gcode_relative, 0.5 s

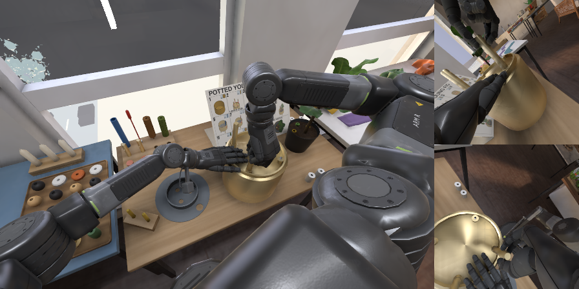R 256 -340 273, 42 3 -91, -90 -7 -42, 15, tips 15 36 124, 24 64 126, 6 66 125, -10 41 65, -21 39 59. L 325 -284 128, -7 -29 -96, 29 91 -29, 29, tips 56 -104 74, 27 -143 97, 4 -152 103, -18 -145 97, -40 -123 85. Base. Head -38 48. Camera 63 -51 687, 51 -41 -76, -62 -79 1

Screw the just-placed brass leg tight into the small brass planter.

T1 G91 G1 X-0.1 Y-1.3 Z-0.5 A0.1 B-0.1 C-28.0 S0.0
T1 M100 (thumb) 0.8 4.6 -2.8
T1 M100 (index) -0.1 -1.7 -1.3
T1 M100 (middle) -1.0 -2.0 -2.1
T1 M100 (ring) 0.1 -0.1 -4.3
T1 M100 (little) 0.4 0.1 -3.1
T2 G91 G1 X0.8 Y0.5 Z1.2 A0.0 B0.0 C0.0 S14.6
T2 M100 (thumb) 1.0 1.5 0.1
T2 M100 (index) 0.0 -3.4 -2.7
T2 M100 (middle) -0.6 -1.9 -0.9
